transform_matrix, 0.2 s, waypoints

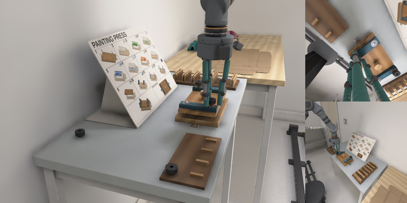R 523 -118 81, 0 0 -100, 100 2 0, 34. Base. Camera 386 721 416, 34 -86 -37, -93 -36 -2
matrix: -0.025 1.000 0.002 0.523 1.000 0.025 -0.002 -0.118 -0.002 0.002 -1.000 0.081; gripper: 0.034
base: 0.000 0.000 0.000

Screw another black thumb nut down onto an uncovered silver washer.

matrix: -0.495 0.869 0.002 0.523 0.869 0.495 -0.001 -0.118 -0.002 0.002 -1.000 0.081
